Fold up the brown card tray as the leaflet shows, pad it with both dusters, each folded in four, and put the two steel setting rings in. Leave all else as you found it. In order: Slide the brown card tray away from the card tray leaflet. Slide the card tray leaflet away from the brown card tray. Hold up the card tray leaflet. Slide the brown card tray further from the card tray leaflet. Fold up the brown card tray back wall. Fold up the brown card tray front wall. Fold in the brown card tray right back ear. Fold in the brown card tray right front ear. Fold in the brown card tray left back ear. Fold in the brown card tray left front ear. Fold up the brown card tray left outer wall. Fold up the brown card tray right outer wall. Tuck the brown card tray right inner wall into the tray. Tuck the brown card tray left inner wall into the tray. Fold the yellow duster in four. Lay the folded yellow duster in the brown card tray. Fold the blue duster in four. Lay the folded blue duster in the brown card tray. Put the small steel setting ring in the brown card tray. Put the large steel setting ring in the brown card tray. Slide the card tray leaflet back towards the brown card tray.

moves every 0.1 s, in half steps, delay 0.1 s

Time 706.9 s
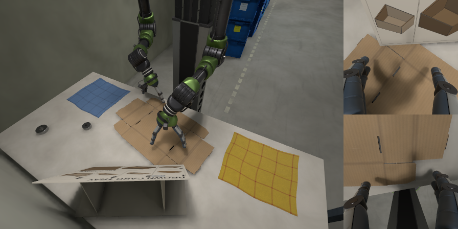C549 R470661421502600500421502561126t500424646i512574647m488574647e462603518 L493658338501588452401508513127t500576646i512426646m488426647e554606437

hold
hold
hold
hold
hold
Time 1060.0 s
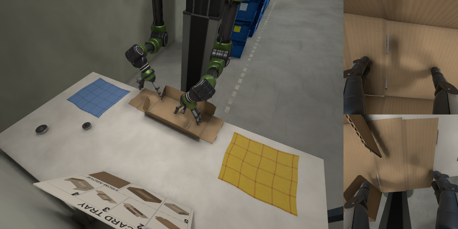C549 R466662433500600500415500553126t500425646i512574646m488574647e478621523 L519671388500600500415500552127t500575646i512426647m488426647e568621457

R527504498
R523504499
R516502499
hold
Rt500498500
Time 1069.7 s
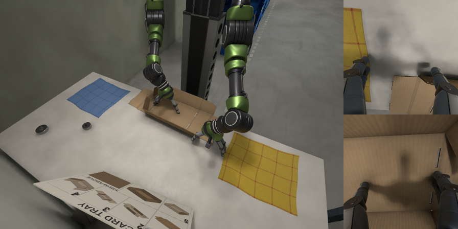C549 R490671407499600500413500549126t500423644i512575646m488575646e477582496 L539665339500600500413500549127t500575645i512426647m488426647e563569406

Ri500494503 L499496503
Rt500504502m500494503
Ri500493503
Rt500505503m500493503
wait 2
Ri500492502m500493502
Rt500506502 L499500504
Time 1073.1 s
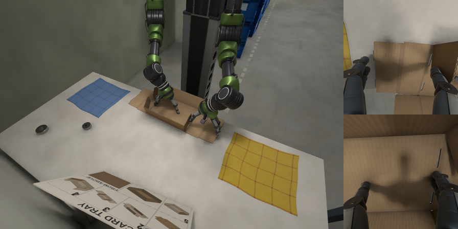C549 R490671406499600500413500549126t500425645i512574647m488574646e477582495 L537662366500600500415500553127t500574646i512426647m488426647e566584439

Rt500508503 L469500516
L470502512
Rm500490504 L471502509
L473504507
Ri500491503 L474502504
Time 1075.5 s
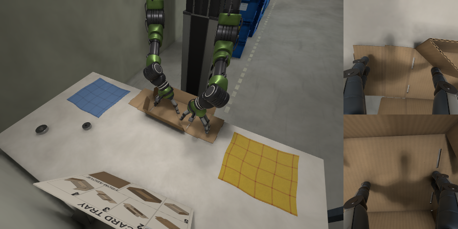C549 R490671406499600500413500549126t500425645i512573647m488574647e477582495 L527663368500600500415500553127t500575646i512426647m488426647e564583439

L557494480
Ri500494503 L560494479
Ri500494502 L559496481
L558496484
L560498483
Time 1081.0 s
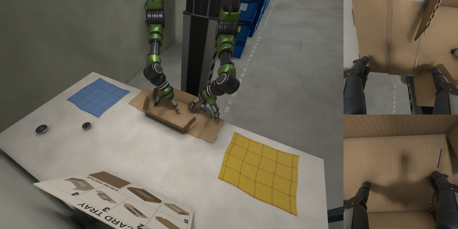C549 R490671406499600499413500549126t500425646i512574647m488574647e477582495 L541662388500600500415500553127t500575645i512426647m488426647e570586461

Ri500498500 L492502515
hold
Lt500501500
hold
hold
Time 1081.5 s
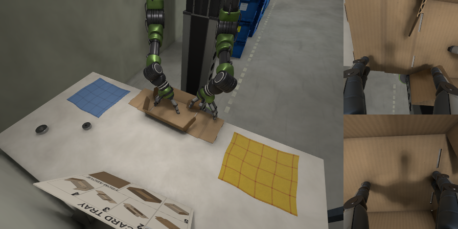C549 R490671406499600499413500549126t500425646i512574646m488574647e477582495 L540663390500600500415500552127t500576645i512426647m488426647e570586463

L516498491496498501500
Rt500504501 L529496480495498504500
Ri500499501 L542496474493496504500
L544496473493496504500
L545498475491496505500
Rt500504502 L545498475491496505500t500499500
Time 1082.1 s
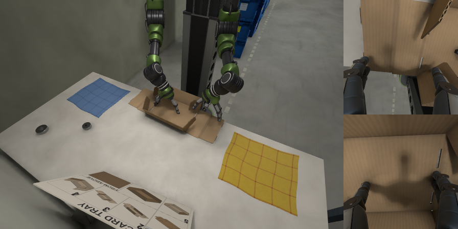C549 R490671406499600500413499549126t500425645i512574646m488574647e477582494 L547662386497600496414499550127t500576645i512426647m488426647e569586463

L548500481485496507500
L557502488480496509500
L565504498476494512500
L569504507475494512500
L564506517475494512500
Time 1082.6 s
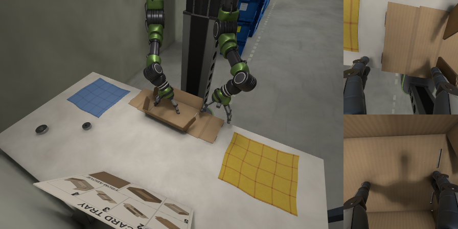C549 R490671406499600499413500549126t500425645i512574647m488574647e477582494 L559662383490598483412499548127t500575645i512426647m488426647e568586467

L557508526475494512500
L544510532475494512500
L533514538475494512500
L525516538472494511500
Ri500499501 L523520539472494511500
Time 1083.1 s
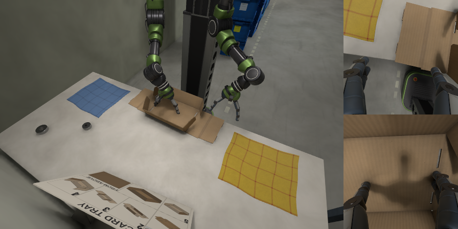C549 R490671406499600499413500549126t500425645i512574647m488574647e477582494 L569664388481591463410499544127t500575645i512426647m488426647e562584476

L517522534472494511500
L513526527475494512500
L505530517478494511500
L501534510482496508500
L497540505483496505500
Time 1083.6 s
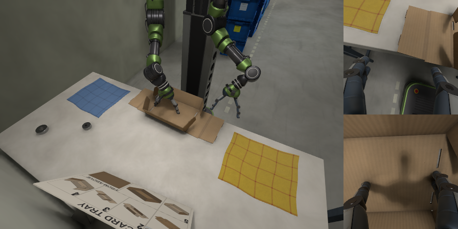C549 R490671406499600499413500549126t500425645i512574647m488574647e477582494 L572669394476581446408499540127t500575645i512426647m488426647e556583477

L497542505483496505500
L497538503485496507500
L499528503485496507500
L495518497
L491510490
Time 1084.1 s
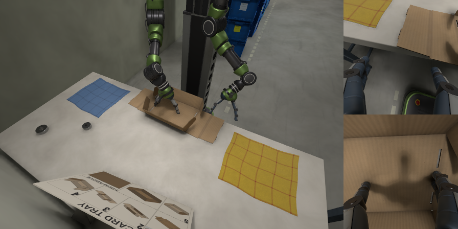C549 R490671406499600499413500549126t500425645i512574647m488574647e477582495 L572677395474571435407500537127t500575645i512426647m488426647e556584473

L485506480
L483504474
L484502476
L486500481
Ri500498500 L490496488
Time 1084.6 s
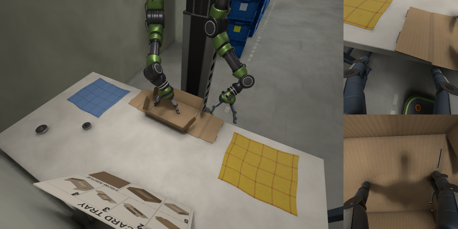C549 R490671406499600499413500549126t500425645i512574647m488574647e477582494 L569678390474571435407500537127t500575645i512426647m488426647e559584473

L496490493
L499482498
L499474498
L499472498
L497474499
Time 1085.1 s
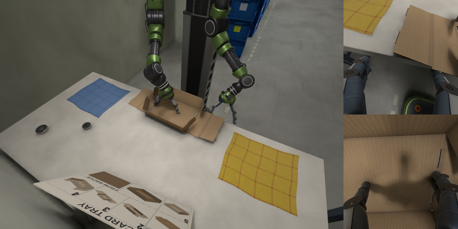C549 R490671406499600499413500549126t500425645i512574646m488574647e477582494 L568676389474571435407500538127t500575645i512426647m488426647e559584474

L497478497
L494482494
Ri500499501 L493484492t500501500
L493486490
L493484492
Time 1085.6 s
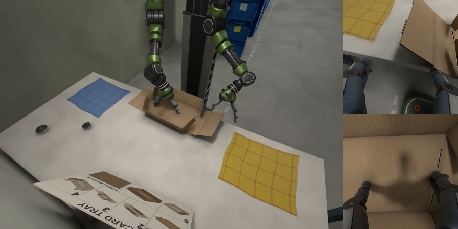C549 R490671406499600499413500550126t500425645i512574646m488574647e477582494 L567671388474571435407501538127t500574646i512426647m488426647e557584477

L492484494
L491480497
L489480497t500502500
hold
L496492499
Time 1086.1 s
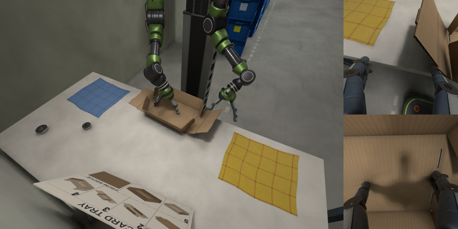C549 R490671406499600499414500550126t500425645i512574647m488574647e477582494 L566668387474571434407501538127t500575646i512426647m488426647e557583479

Ri500499500
hold
Rm500493502 Lt500501499
L496496501t500501498
Rt500504502 L495492504
Rm500493503 L491484505
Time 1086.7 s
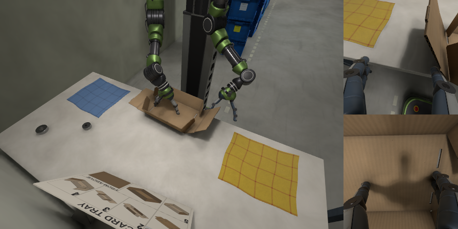C549 R490671406499600499414500550126t500425645i512574646m488574646e477582494 L566667387474571434407500538127t500574646i512426647m488426647e557583479

L489482506503498501500t500503499
L487480504504500501500t500503499
L484480501506502500500
L479482500510504499500
Ri500499501 L476484497513504500500
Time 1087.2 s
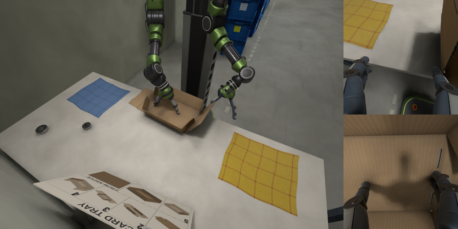C549 R490671406499600499414500550126t500425646i512574646m488574647e477582494 L563664387473572436408500539127t500575645i512426647m488426647e557582482

L475486493513504500500
L474488489515506500500
L472490490518508498500
L471490488520508498500
L470492486520508496500
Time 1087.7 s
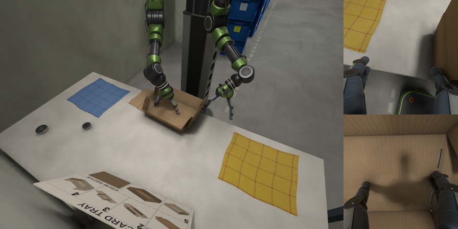C549 R490671406499600499413500550126t500425646i512574647m488574647e477582494 L558661386471579446410496543127t500575645i512426647m488426647e561583481

L468494485522508495500
L466496486522510495500t500503499
L465496484522510495500
L466496486522508495500
L466496486521508493500
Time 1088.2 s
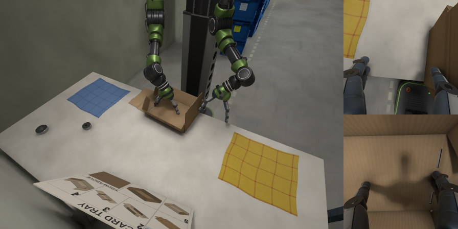C549 R490671406499600499413500550126t500425646i512574647m488574647e477582495 L551660382471588462412492548127t500573646i512426647m488426647e567585474

Rm500493502 L467498487521506493500t500506498
Rt500503501 L467498489518506492500t500507497
L469498489518504492500
Ri500498500 L470500493514504491500t500509496
L471500494513502494500t500511495
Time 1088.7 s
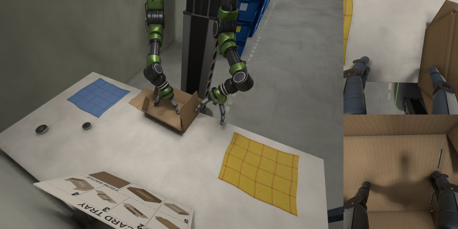C549 R490671406499600499413500550126t500425646i512574647m488574646e477582495 L545660379475594477414490550127t500570648i512426647m488426647e569586465

Rm500493503 L474502498511502494500t500512495
L477502499509502495500t500513494
L482504502507502496500t500513494
L484502503505500496500
L487504504506498498500t500512494
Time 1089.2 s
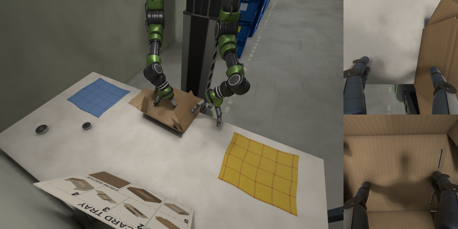C549 R490671406499600499413500550126t500425646i512575646m488575646e477582495 L541660378479597484415490552127t500573647i512426647m488426647e569586461

L487502504506498498500
Ri500497502 Lt500512494
Rm500492503 Lt500512494
L495502506
hold
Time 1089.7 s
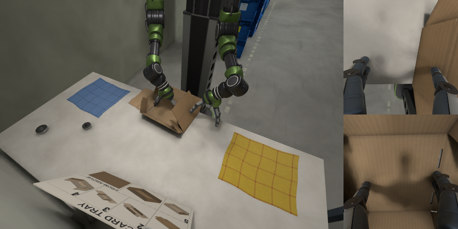C549 R490671406499600499413500550126t500426646i512575646m488575646e477582495 L540661378480597488415489551127t500575646i512426647m488426647e569586459

Rt500502500m500491503 Lt500511494
hold
Ri500496501 L502498499497500499500
Rt500501501 L509496495497500497500
L518496490
L521496487499500496500
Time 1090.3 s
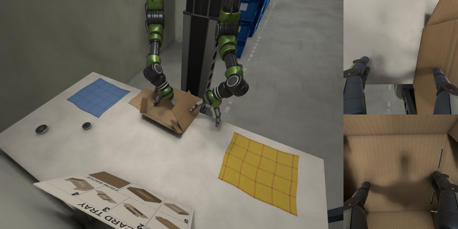C549 R490671406499600499413499550126t500425645i512574646m488575646e477582495 L541660378481597487415490551127t500579643i512426647m488426647e569586459

Ri500496502 L526496483499502496500t500504498
L527498481497502497500t500501500
L531500478497502497500t500498501
L531500473495500497500t500496502
L533502471497500497500t500496502
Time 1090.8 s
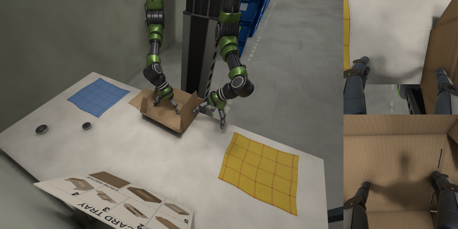C549 R490671406499600499413500550126t500425645i512574647m488574646e477582495 L547660373483597486415493553127t500582642i512426647m488426647e569586455

L534502468497500497500t500496502
L536502468497502497500t500496502
Rt500502501 L538500469495502497500t500497502
Rt500502502m500491504 L539492471495500497500t500498501
L542484472495500497500
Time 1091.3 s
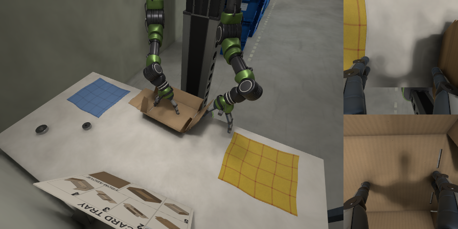C549 R490671406499600499413499550126t500425645i512574647m488574646e477582495 L554660367484597483415495553127t500577645i512426647m488426647e570585450

L542470474495498497500t500499500
Ri500497501 L540458475493498498500
Rt500502500m500492503 L536448480
L529444485495500497500
L522444491495500497500
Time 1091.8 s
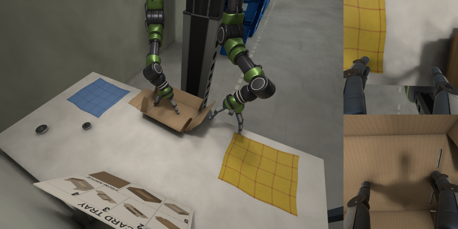C549 R490671406499600499413500550126t500425646i512574647m488574647e477582495 L563654361486597479415499553127t500575645i512426647m488426647e571585447

L515446495493498498500
Rm500492502 L510444499493498498500
L506440500495498497500
L504436499495500497500
L504438499495498497500
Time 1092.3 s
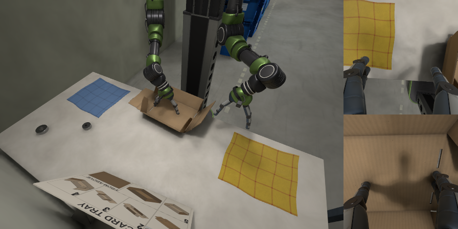C549 R490671406499600499413500550126t500425645i512574647m488574646e477582495 L566640360488596475414503552127t500575645i512426647m488426647e571585449

L502456499
hold
Rm500491503
hold
L501500502
R503512510 L499500503
R501496508500502500500 L495498504500502500500
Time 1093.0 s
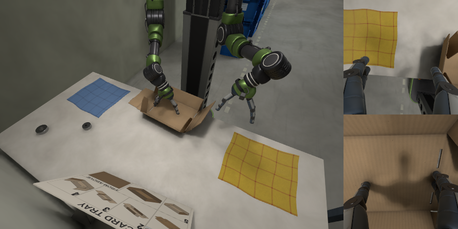C549 R490671406499600499413500550126t500425645i512574647m488574646e477582495 L567633359489596473414505551127t500575645i512426647m488426647e571585450

R501476508502506499500 L488498508502502499500
R500456506502510499500 L483496512502504499500
R499440504499512498500t500501500i500501500m500500501 L478496515502504499500
R497430505t500499499i500502499m500506498 L476494516502504499500
R495424510496504501500i500502499m500507498 L472494517
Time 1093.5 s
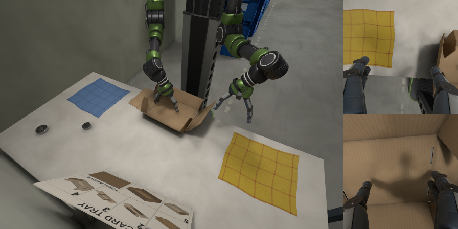C549 R490662407500600499417500555126t500427646i512573647m488569649e478584500 L563633361489596474415504553127t500575645i512426647m488426647e571586451

R490418509m500505498 L470496518504504499500
R488420514497500503500t500499500 L468498518t500499500i500501500
R486428515495500504500 L465498522506502498500t500495502i500503501m500503501
R483442520495500504500 L462498525506500498500t500498500i500502500m500503500
R479460526492500507500 L455498529508500498500t500495502i500504501m500504501
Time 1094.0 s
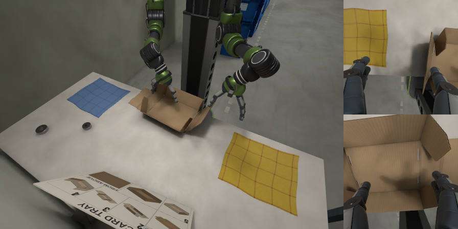C549 R487646409498600496417500556126t500425645i512574647m488574647e478585507 L556632365490597478416504555127t500572646i512428647m488428647e570586453

R475474533490500507500 L449500531508500498500t500499499i500502499m500501499
R469484548488500510500 L443500533506500498500t500496501i500503501m500502501
R464486558487500511500 L438498536506500498500t500490502i500507502m500507502
R459490570487500511500 L435498539508502498500t500499500i500501500m500501500
R457490577486500509500 L434498542508502498500t500495501i500505501m500505501
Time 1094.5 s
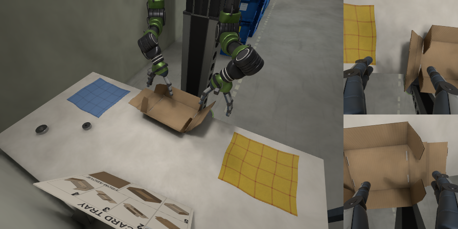C549 R480642419491599487417500555126t500425645i512574647m488574647e478586522 L543632372492598483416502555114t500564648i512434648m488434649e569586457

R454492582486500509500 L432498543508500498500t500504498i500497498m500496498
R455494583487500511500 L432500543508500498500t500495501i500503501m500503501
R457496583487500511500 L432500543508500498500t500503498i500499498m500499498
R459498582485500511500 L434500542508500498500t500498500i500502500m500502500
R461504584485500511500 L435498541506500498500t500489501i500509501m500508501
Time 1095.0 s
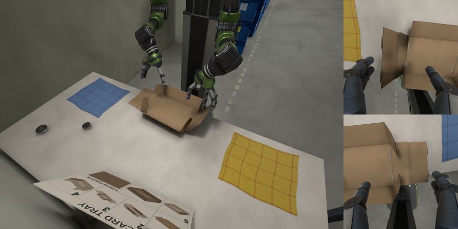C549 R471640434485596477417500555126t500425645i512574647m488574647e482584539 L530632380494599488417502555113t500565647i512435647m488435648e569586459

R463510589483500514500 L439498540506500500500t500500499i500499499m500500499
R462520594483500514500 L442498537508502499500t500497500i500504500m500503500
R464526597483500514500 L446502536508502498500t500504498i500499499m500498499
R466534597483500512500 L450512533508500498500t500498500i500501500m500501500
R471540589483500514500 L454526533508500498500t500490501i500507501m500507501
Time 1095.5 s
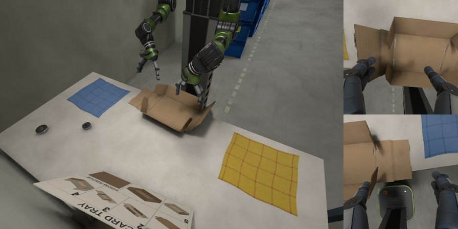C549 R461645455477590464417500555126t500425645i512574647m488574647e498576560 L515633388497600494417501556106t500561646i512439647m488438648e569586459

R481542573481502514500 L461542529508500498500t500500499i500501499m500502499
R488544554483502514500 L467554523507500496500t500500499i500501500m500500499
R496544533483500512500 L480560515t500505499i500497499m500499499
R500546519487500511500 L490562507t500502499m500498499
R503548510487500511500 L495562504i500500499m500501500
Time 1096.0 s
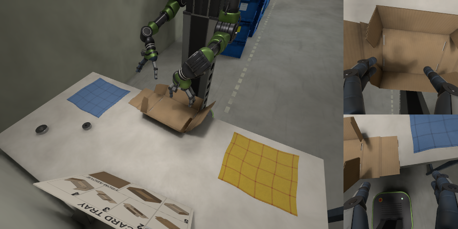C549 R458654466469582453417500555126t500425645i512574647m488574647e513571560 L509644393499600499417500555103t500560646i512441647m488440647e568586458

R506550506488500510500 L497564503502500499500m500501500
R508552504486500509500 L497568503
R511554501486500509500 L499572503m500501500
R511558496486500509500 L501578502
R513558496488500508500 L501576502
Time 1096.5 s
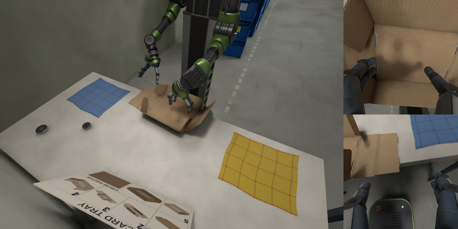C549 R459666466463575445417500556126t500425645i512574647m488574647e511572558 L508660393500600500417500555102t500560645i512442646m488441647e567586455

R510542497492500507500 L500554500500500500500
L500526500
hold
hold
hold
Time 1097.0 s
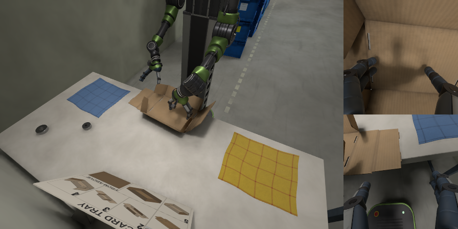C549 R460671466461572442417500556126t500425645i512574647m488574647e507574559 L508667393500600500417500555102t500560645i512442646m488441647e566586454

hold
R505516494 L501502502
R507532487 L501506502
R507542483 L501512502
R505538482498500501500 L500514500
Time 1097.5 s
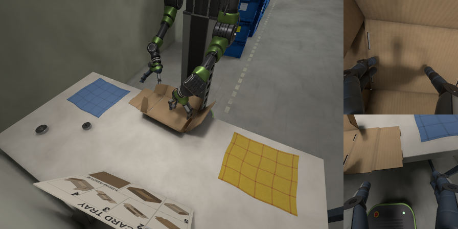C549 R461675464461572442417500556126t500425645i512574647m488574647e502575558 L509668393500600500417500555102t500560645i512441646m488441647e566586454

R502530480 L500516500
R498522480 L500516500
R493514477 L501516502
R488508476 L501516502
R485504473 L500514500
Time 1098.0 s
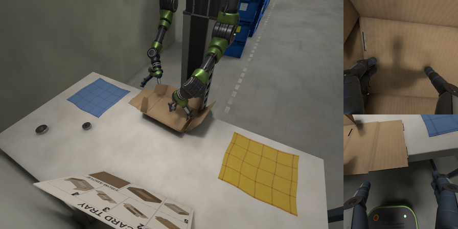C549 R461680460461571441417500555126t500425645i512574647m488574647e496578555 L508671393500600500417500555102t500560645i512441646m488441646e565586453

R482502470 L502516499
R483500472 L502516499i500500501
R486500475 Lm500502501
R491496484 Lt500499501
R495488491 Li500501501
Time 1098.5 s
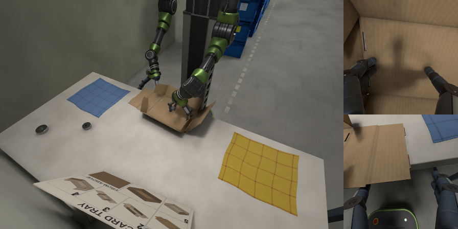C549 R457680454461571441417500555126t500425645i512574647m488574647e494580550 L508671393501600499417501555103t500560645i512441646m488441646e565585452

R498478494
R499470496500502500500
R498468494 Lm500502501
R499468496
R499472496 Lm500503501
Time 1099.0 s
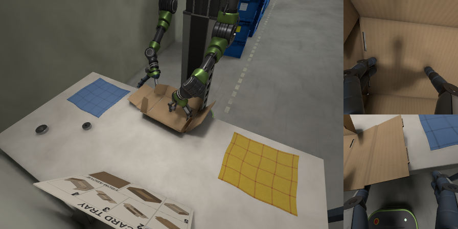C549 R457675454461571442417500556126t500425645i512574647m488574647e495579553 L508671393500600499416501555102t500560645i512441647m488441646e565586452

R499476496
R500480494
R500482494 Lt500498501
R500480494
R502480493
